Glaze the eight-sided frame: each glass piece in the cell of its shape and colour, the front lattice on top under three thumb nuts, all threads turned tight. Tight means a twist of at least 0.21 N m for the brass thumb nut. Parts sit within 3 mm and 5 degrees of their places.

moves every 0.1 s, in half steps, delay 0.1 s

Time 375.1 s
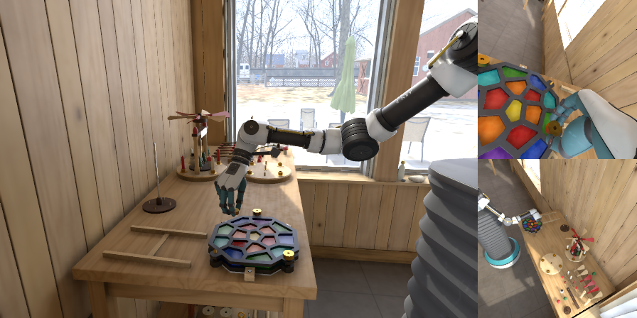C516 R495598448500600500447500415021t515526624i524562626m506562625r490542556l478542551e584545453

R463500383500466500500
R464498387500468500500
R468498398500472500500
R473496418500478500500
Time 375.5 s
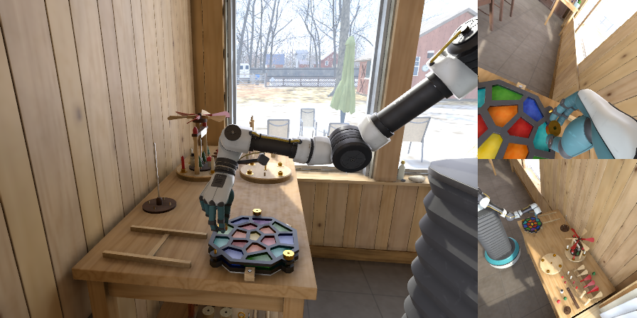C516 R487599427500600500466500406021t515526624i524562626m506562625r490542556l478542551e571547436

R482498443500484500500
R491496465500490500500
hold
hold
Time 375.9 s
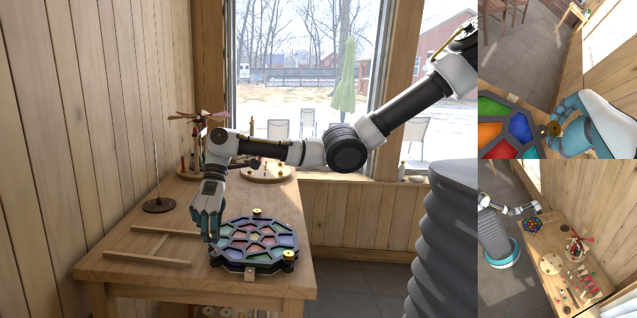C516 R483599417500600500476500403021t515526624i524562626m506562625r490542556l478542551e564544426

R502496498
hold
R502498498
R502512498
R504526499
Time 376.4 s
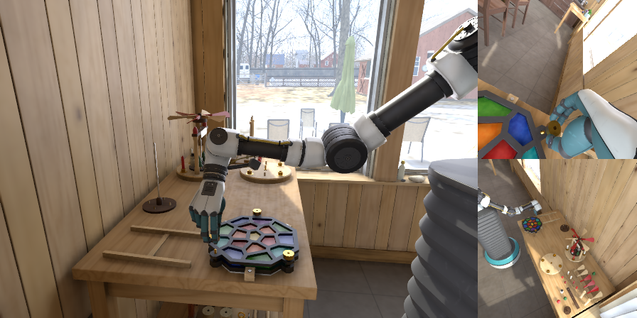C516 R483599416500600500476500403021t515526624i524562626m506562625r490542556l478542551e563544425

R505528497
R502520498
R502512498
R502510498
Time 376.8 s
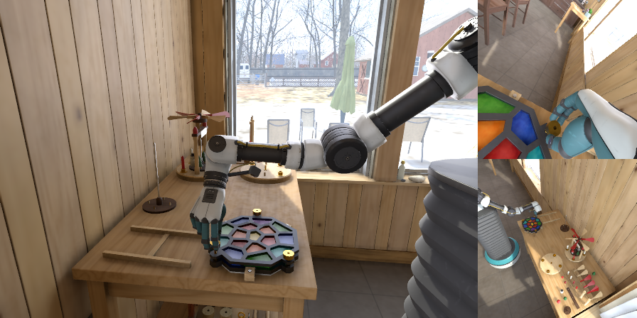C516 R484604417500600500476500403021t515526624i524562626m506562625r490542556l478542551e563544424

R503508497t502512497m500497499r500501500
R502508498502504500500
R502504498502532500500
R502500498500562500500
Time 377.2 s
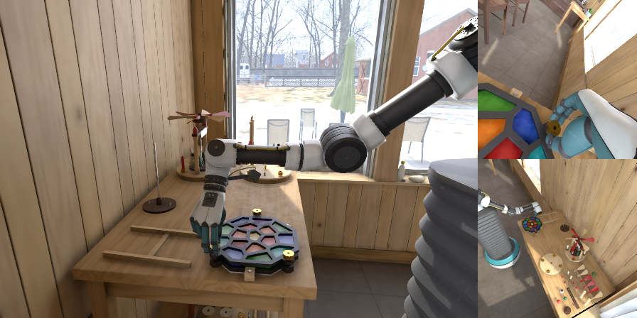C516 R484607417500600500474500403021t516526624i524562626m506562625r490543556l478542551e564545424

R502496498500584502500
R502496498500598502500
R503496497500604502500
R503496497500578502500
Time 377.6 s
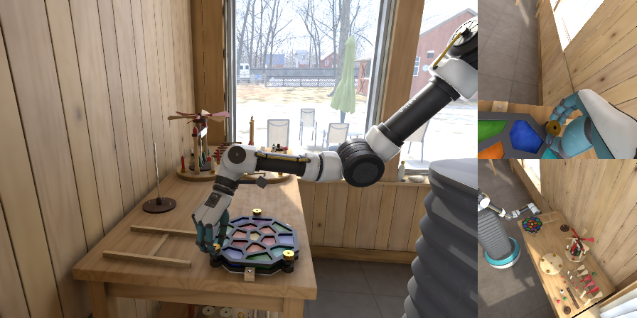C516 R484607417500600500427500431021t515526624i524562626m506563625r490543556l478542551e580558424

hold
hold
hold
R514496491t502509498i499494498
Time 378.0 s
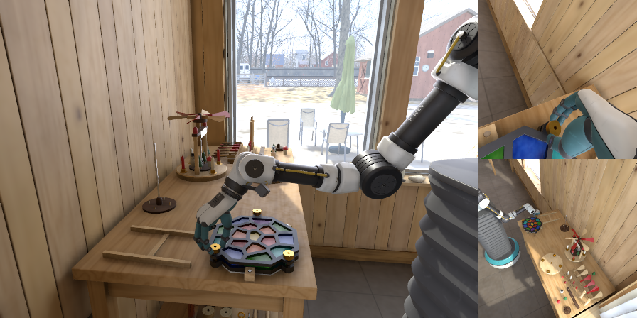C516 R484607417500600500412500452021t514527624i524562626m506563625r490543556l478542551e583560422

R523496491t501503499i500498499m500499499
R514498520t500499500i500501500m500501500
R493498550500500498500t500495500i500504500m500500499
R466498542t499493501i500506501m500500499
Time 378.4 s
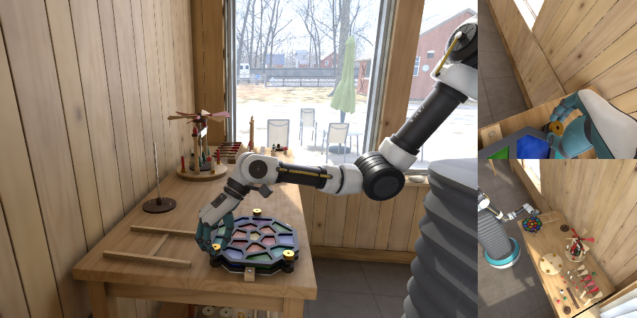C516 R485607416499600500412499452021t515529624i524562625m506568626r490543556l478542551e585561423

R454500504t500496500i498499499
R481500449i499497499
R522498421t501501500i500502499m500502500r500500503l500498504
R559496446r500499504l500499503
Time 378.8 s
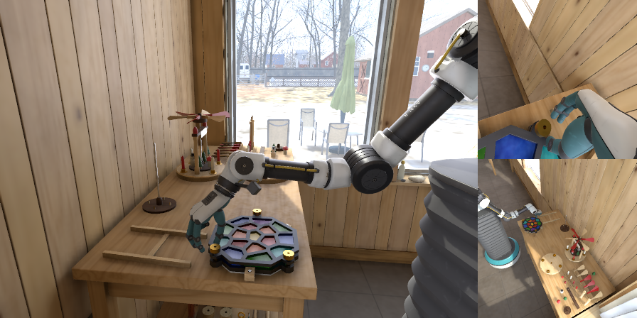C516 R479607417500600501412500452033t509520624i524567626m506568626r490543556l478542551e580559420

R564496490t510508501l500499502
R525496551t506507500l500500502
R480498580t501502500r500500502
R444498555
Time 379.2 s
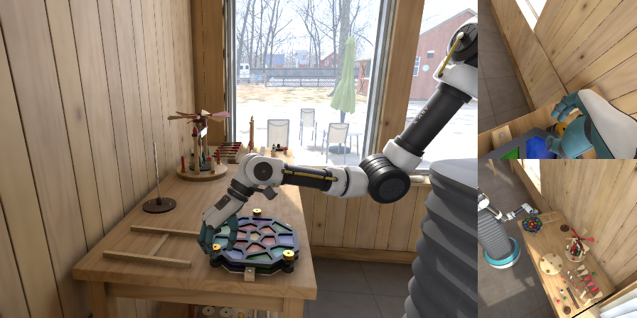C516 R487607416499600500412499452033t516524625i524570625m507575627r490542560l478540554e585560424

R443500506i499497500m499494498r500500502l500500502
R479498446m500498500r500500502
R525494417
R560494444m500501500r500500502l501500502
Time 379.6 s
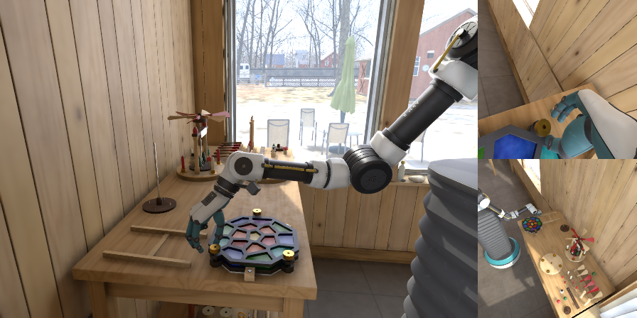C516 R479607417500600501412500452033t509522624i524569626m506569625r490542562l478540556e580559420

R564494488t511507500
R525496551t507507500r500499501
R478500579t501502500r500499501l500499501
R444500557t499500500
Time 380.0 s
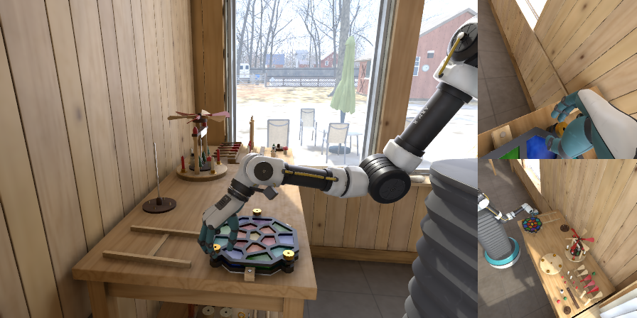C516 R488607414500600500412500452032t516524624i524569626m507573626r490542564l479540558e587562422

R443500508m500494499r500499501
R480498444m500498500r500499501l501499501
R523494415
R560494444
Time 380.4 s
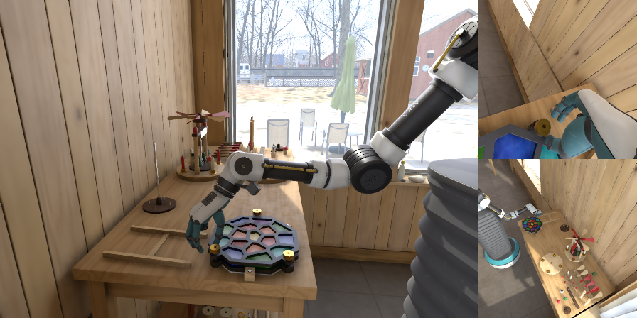C516 R479608417500600501412500452033t509522624i524569626m506569625r490540565l479539559e580559420

R564494488t511507500
R525496551t507507500
R480500580t502502500
R444500557
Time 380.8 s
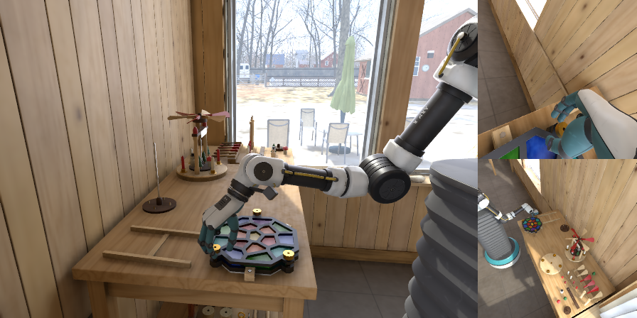C516 R487607416499600500412499452033t516525624i524569626m507575627r490540566l479539560e585560424

R443500508t499499500
R477498446
R523494415
R560494442
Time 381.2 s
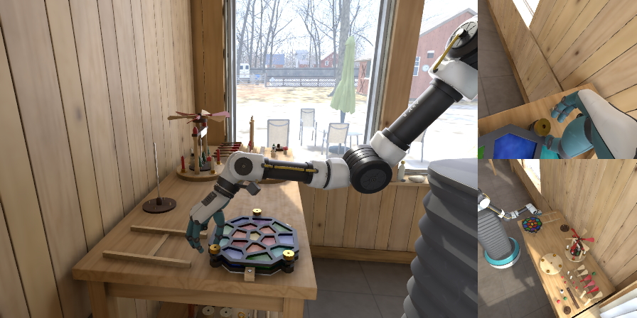C516 R479608417500600501412500452033t509521624i524569626m506569625r490540566l479539560e580559420

R564494488t511507500
R525496553t506507499
R479500581t501502500
R444500557
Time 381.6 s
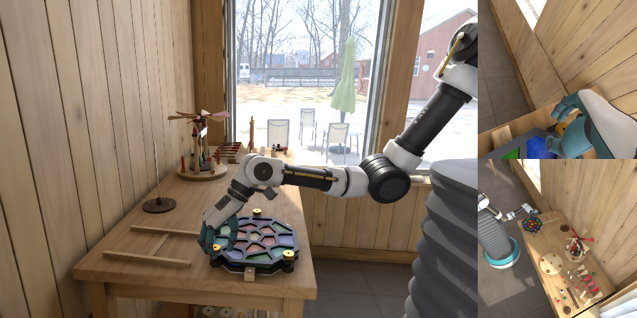C516 R487607416499600500412499452033t516524624i524569626m507575627r490540566l479539560e585560424

R443500508m499494498
R478498444m500499500
R525494416
R560494444
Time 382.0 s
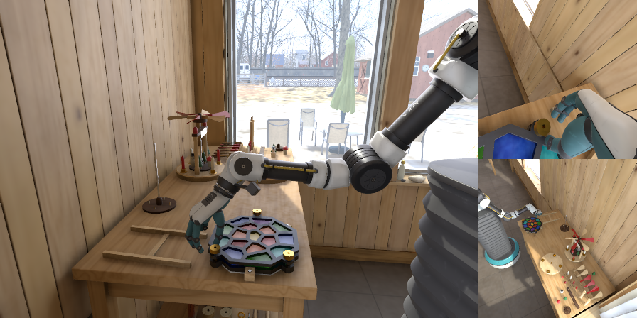C516 R479608419500600500412500452031t514524625i524569626m506569625r490540566l479539560e578557422

R564496488t511507500
R525496551t506507499
R478500579t501502500
R444498557
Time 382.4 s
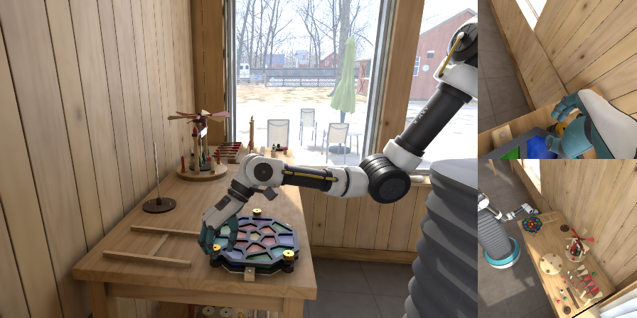C516 R487607416499600500412499452032t516525624i524569626m507575627r490540566l479539560e585560424

R443500508t499499500m499494498
R480498444m500499499
R523494415
R560494444m500501500
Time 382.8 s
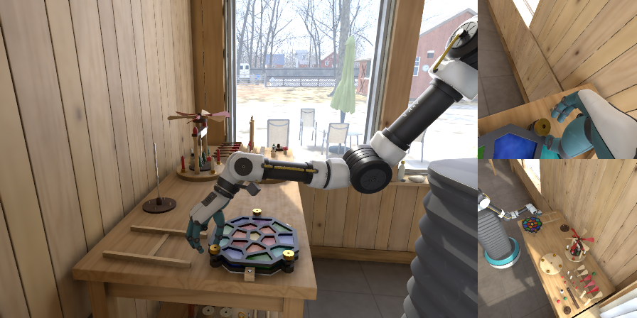C516 R479608417500600501412500452033t509521624i524569626m506569625r490540566l479539560e580559419

R564494488t511507501
R525496553t506507500
R478500579t501502500
R444500557
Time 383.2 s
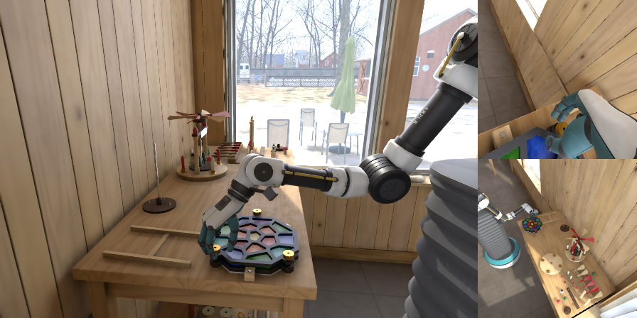C516 R487607416499600500412499452033t516524625i524569626m507575626r490540566l479539560e585560424

R443500508m499494499
R480496452m500498500
R522494431
R537496461
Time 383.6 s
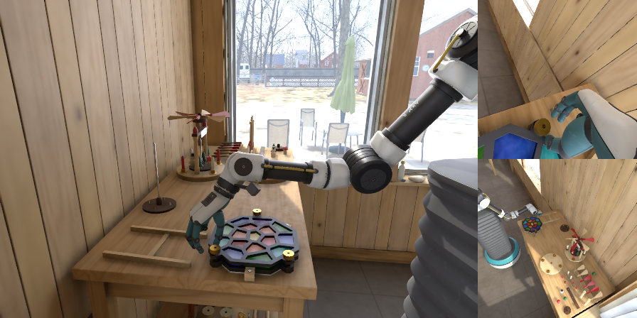C516 R479608419500600500412500452030t514524625i524569626m506569625r490540566l479539560e578557422

R525496498m500501500
R506494520t507508499
R500498516t504505499
Rt502503499
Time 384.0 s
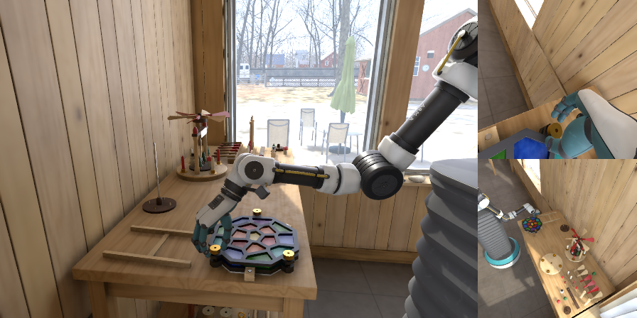C516 R484608416500600500412500452030t516524624i524569626m506570625r490540566l479539560e582559422

Rt500502500
hold
R510496494500496500500t498502500
R523496489500490500500
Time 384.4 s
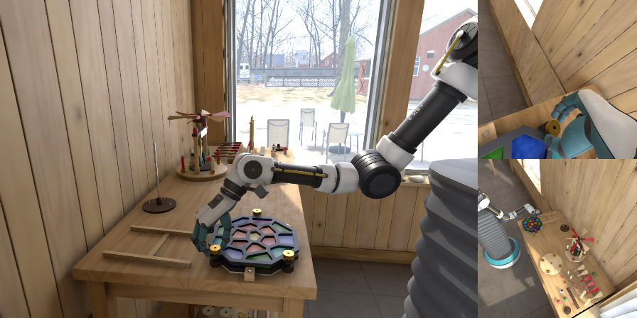C516 R483608417500600500412500452030t517525624i524569626m506570625r490540566l479539560e583560422

R519498506500484500500t498501500
R497498542500482500500t499499500
R469498548500482500500
R450496513500482500500m500497499
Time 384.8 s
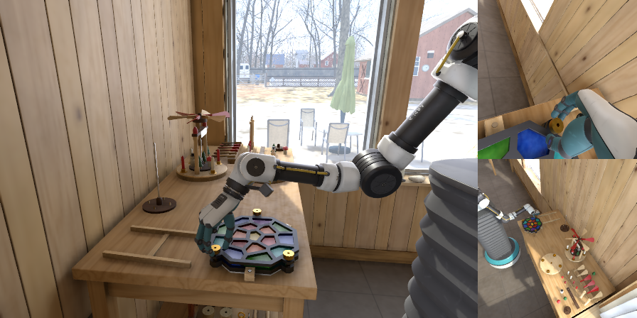C516 R484608420500600500418500443032t515526624i525573626m506571625r490540566l479539560e580557426

R470498462500482500500t500499500i499495499m500499500
R515494423500480500500
R559496440502482500500
R574496482500482500500
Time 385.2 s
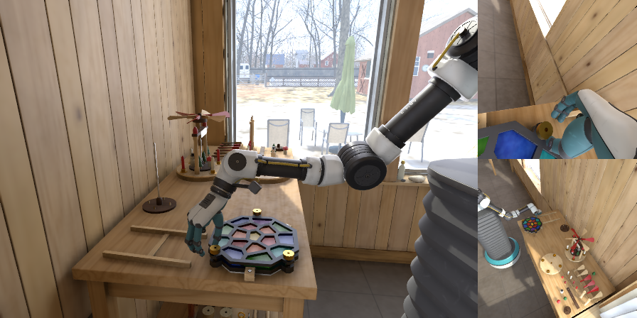C516 R480608417500600500424500435033t509522624i524569625m506569625r490540566l479539560e575555422

R540496532500482500500t509509500i500501500
R483498566500482500500t502503500
R440498556498482500500
R431498515500484500500t499500500
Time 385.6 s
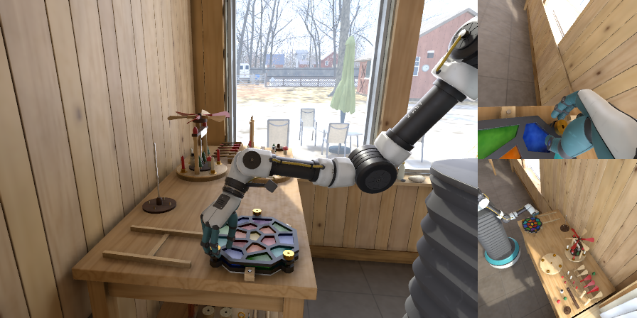C516 R485608419500600500434500425034t516525625i524572626m507574626r490540566l479539560e575553427

R462498471502482500500i499495499m500497499
R518496440502482500500m500499500
R553494455502482500500i500499500
R543494491500482500500
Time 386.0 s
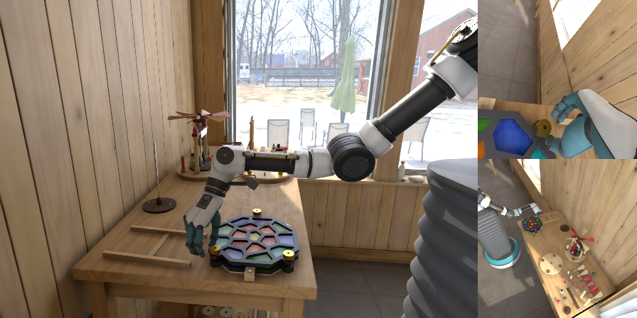C516 R480608416500600501443501418033t509521624i524569625m506569625r490540566l479539560e572552424

R513494513498484500500t508506500
R494496519t505506499
R494498509
Rt500501500
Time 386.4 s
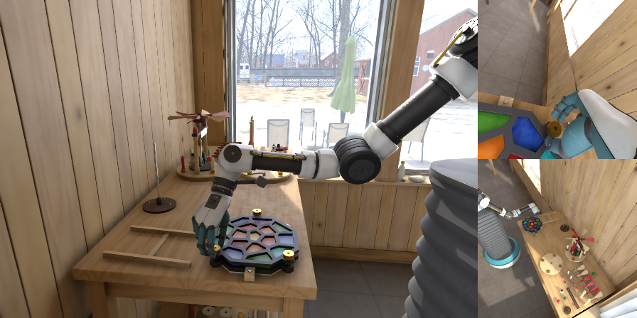C516 R484608417500600500450500413030t516525624i524569625m506569625r490540566l479539560e570551425

Rt499500500
hold
Rt499500500
R504498499
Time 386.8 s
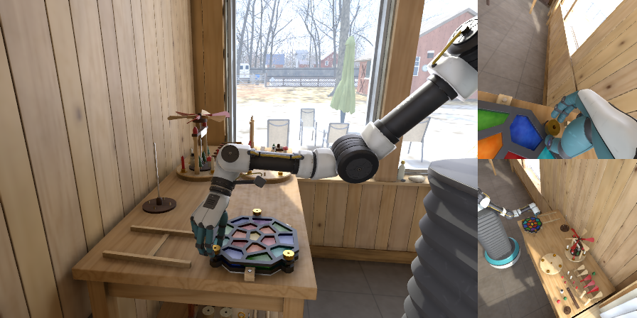C516 R483608417500600500450500413030t516524624i524569625m506569625r490540566l479539560e570551425

R503500503
hold
hold
hold
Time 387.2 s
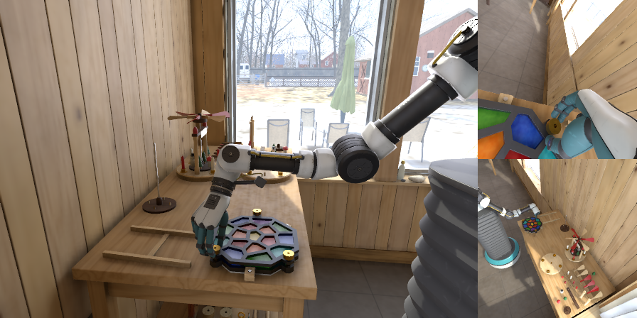C516 R484608417500600500450500413030t515524624i524569625m506569625r490540566l479539560e570551426

Rt500505500i500496500m500495500
R505498497500506500500
R505500497500540500500t500505500i500495500m500495500
R505500497500578500500t500504499i500498499m500498499
R505498497500604500500t502520494i499491497m500491496r500501498l500501498
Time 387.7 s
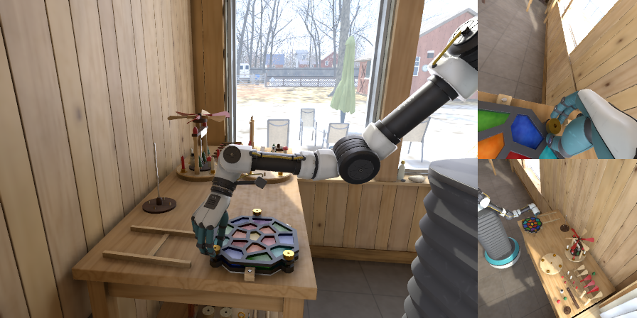C516 R484609418500600500443500418023t515528625i524566625m506565626r490540566l479539560e573552426

R503496497500610502500t505532487i497485495m499485493r500500497l500500497
R501496496500612502500t506533486i497484495m499484493l501500497
R501496494502612502500t506531487i497483495r500500497l501500497
R499496494502614500500t506529488r500500497
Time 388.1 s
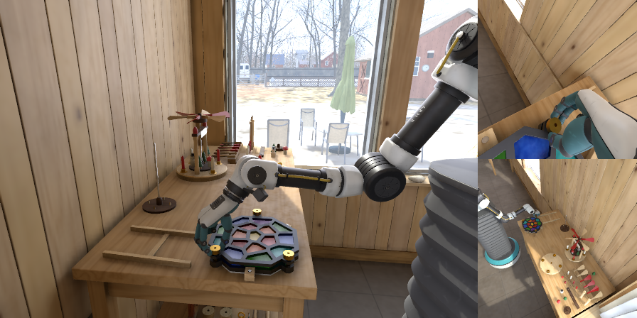C516 R484609418501600500402501480018t513531624i523566625m506563625r490540563l479539557e587563415

R499496496502614500500t506527489i498484495m500487495l500500498
R499496496502614500500t506525491i498486496m500489496r500500497l500500498
R499496496502616502500t506522492i498489496m500491496l500500498
R499496496502618502500t505519494i498490497m500492497r500501497l500501498
